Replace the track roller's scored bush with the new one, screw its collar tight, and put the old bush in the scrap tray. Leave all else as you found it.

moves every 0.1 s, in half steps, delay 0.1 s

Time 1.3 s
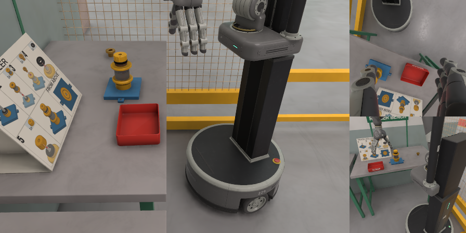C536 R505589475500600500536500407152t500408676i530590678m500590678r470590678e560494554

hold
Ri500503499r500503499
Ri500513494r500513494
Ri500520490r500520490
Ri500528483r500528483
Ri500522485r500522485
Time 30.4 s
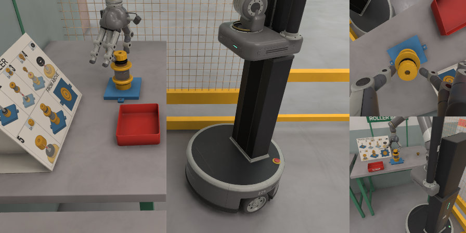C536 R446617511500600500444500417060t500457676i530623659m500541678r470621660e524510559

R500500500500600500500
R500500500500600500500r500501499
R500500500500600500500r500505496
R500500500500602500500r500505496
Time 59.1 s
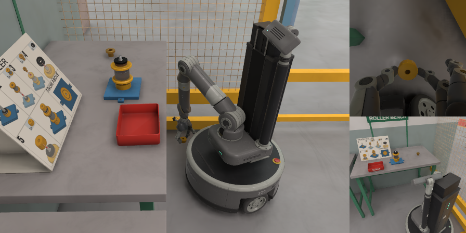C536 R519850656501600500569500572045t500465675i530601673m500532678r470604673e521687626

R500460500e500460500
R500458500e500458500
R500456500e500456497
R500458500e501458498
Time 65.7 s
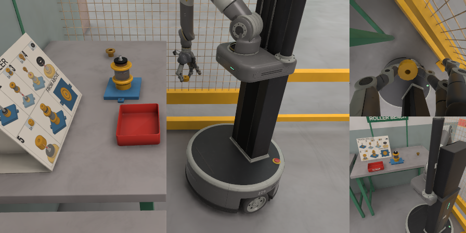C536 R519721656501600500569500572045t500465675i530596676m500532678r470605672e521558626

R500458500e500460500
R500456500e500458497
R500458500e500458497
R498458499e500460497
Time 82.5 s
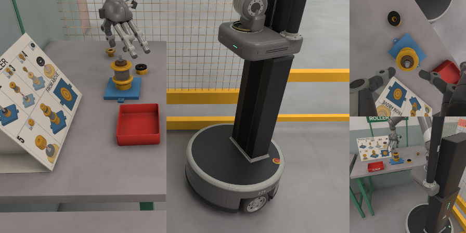C536 R446611510500600500572500431054t500458669i530624657m500535665r470624657e526508559

Rt500507495i500494505m500494498r500494505
Rt500499495i500499500m500503500r500499500
Ri500503497m500505501r500503497
R502510501t500498495i500507494m500506501r500507494
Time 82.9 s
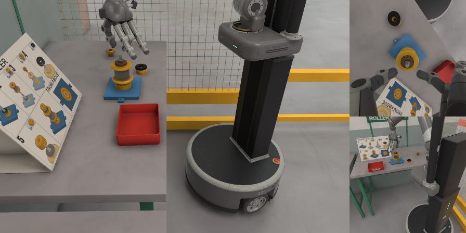C536 R446611510500600500572500431045t500463667i530620661m500531664r470620661e526508559

R502530501t500500499i500505495m500498498r500505495
R499546502t500500499i500504497m500499497r500504496
R497552500t500502499i500502498m500498499r500502498
R500550500t500505497i500499500m500495499r500496504
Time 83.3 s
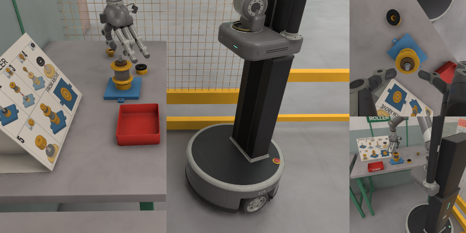C536 R446617511500600500572500431050t500461663i530622660m500535664r470623658e524510559

R501546498t500500498i500502498m500501499r500501500
R502538501
R500526500
R500514500m500502500
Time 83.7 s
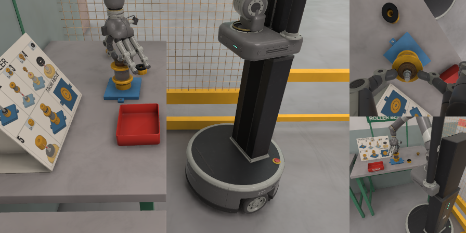C536 R446628511500600500572500431048t500463660i530624658m500534662r470623658e520513558

hold
Rt500499501
hold
Rt500509499m500492499
Rt500512499m500489499
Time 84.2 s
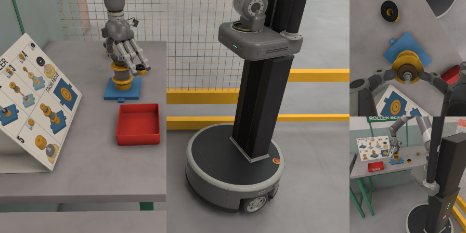C536 R446629511500600500572500431050t500462660i530625657m500535661r470623658e520513558

hold
Rt500501498i500499501m500497498r500501499
Rt500506495i500494505m500487493r500498502
Rt500512493i500493506m500479489r500494505
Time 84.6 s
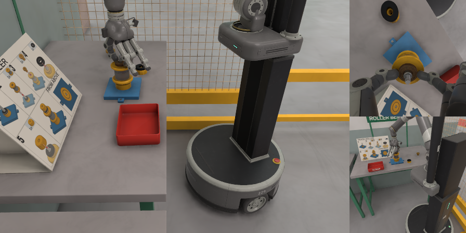C536 R446629511500600500572500431042t500467660i530625657m500532661r470623658e520513558

Rt500514493i500492506m500478489r500491507
Rt500516494i500492506m500477490r500491507
Ri500492506r500494505
Ri500492505r500497502
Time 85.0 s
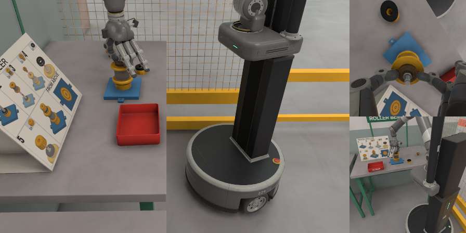C536 R446629511500600500573500431041t500467657i530616664m500531659r470612668e520513558

Ri500492505
R500500500i500492505r500498501
R500496500i500492505r500497502
R502490501i500492505r500497502
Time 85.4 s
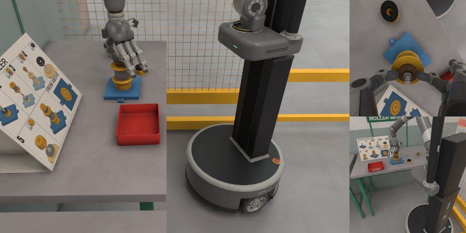C536 R446629511500600500573500431040t500467658i530606670m500531659r470608670e520513558

R502488501i500492504r500496502
R500478500r500499501
R500458500r500499500
R500436500i500497501r500499501
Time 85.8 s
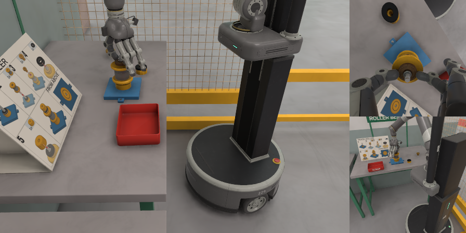C536 R446626511500600500572500431039t500467658i530597675m500530659r470604672e521512558

R500416500r500502499
R487416510500512500500
R464432528500530500500
R443466547501554498500
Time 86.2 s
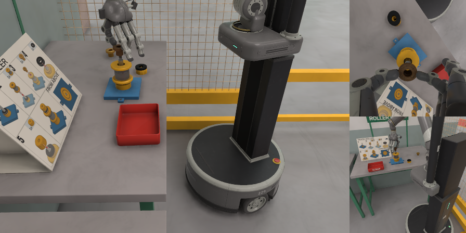C536 R446610511499600500570500429039t500468658i530594676m500530659r470605672e526508560

R435504563501578498500
R442530574500590500500
R454542581499594502500
R467550584499594502500
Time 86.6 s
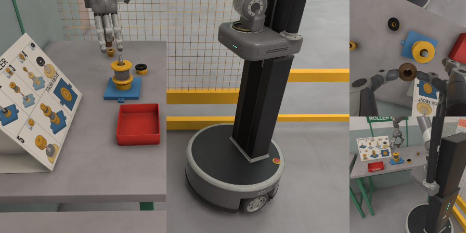C536 R433609524500600500523500403039t500468658i530594676m500530660r470606672e521512560

R478558586500594500500
R491564583502584501500
R504564581502566501500
R513568575499544502500
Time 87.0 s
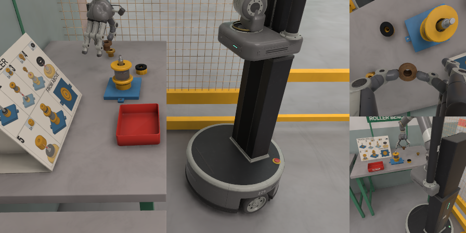C536 R427621543500600500454500411039t500468658i530594676m500530660r470606672e517515562

R520574571499518502500
R520576558
R517570540
R512560523
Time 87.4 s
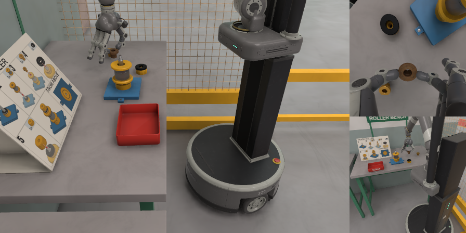C536 R431638558500600500437500422039t500468658i530594676m500530660r470606672e514517567

R508548509
R503534503
R500524500
R500516500
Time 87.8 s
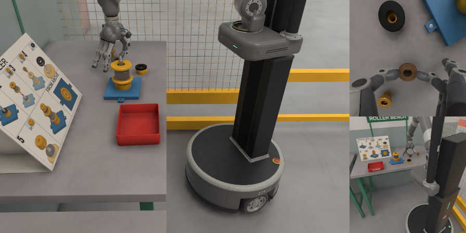C536 R432649561500600500438500422039t500468658i530594676m500530660r470606672e511520569

hold
hold
hold
hold
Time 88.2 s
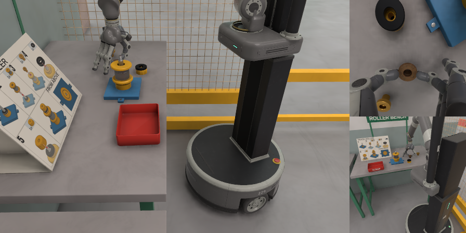C536 R432651561500600500438500422039t500468658i530594676m500530660r470606672e510521569

Rt500508497m500488496r500501499
Rt500500501m500499500r500501500
Rt500498500m500501500
Rt500497500m500503500r500501499
Rt500495500m500505501
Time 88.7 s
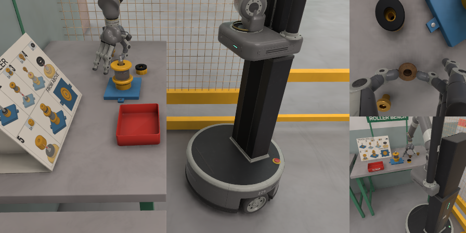C536 R432651561500600500438500422039t500467659i530594676m500530660r470605672e510521569

Rt500495501i500509496r500505497
Ri500517491r500512492
Rt500499500i500517491r500512491
Ri500516489r500511491
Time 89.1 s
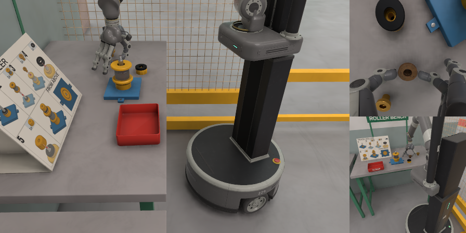C536 R432651561500600500438500422049t500463659i530602673m500534661r470611668e510521569

Ri500515489r500509492
Ri500512491r500509492
Rr500509492
Ri500502498
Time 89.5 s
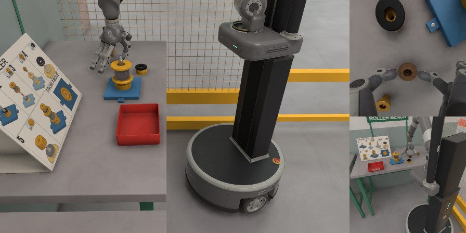C536 R432651561500600500438500422049t500463659i530622659m500535661r470618663e510521569

R500486500t500497504i500502498m500504505r500505496
R500458500r500504496
R497436513t500497504r500502498
R488428537
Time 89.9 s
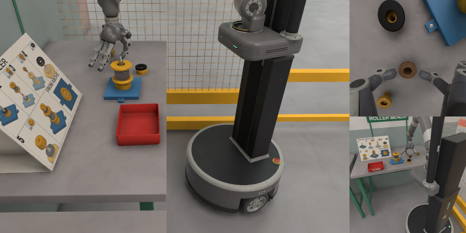C536 R432647561500600500438499422054t500461662i530622659m500538665r470624658e512519569

R475440565
R466464586i500503497
R464486594
R462498596
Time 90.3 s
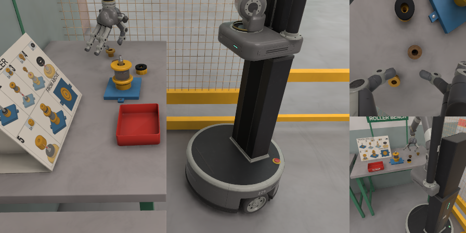C536 R427634574499600500438499422056t500459664i530622659m500539666r470625657e514517574

R467502584
R475504565
R484502538i500504496
R493502515
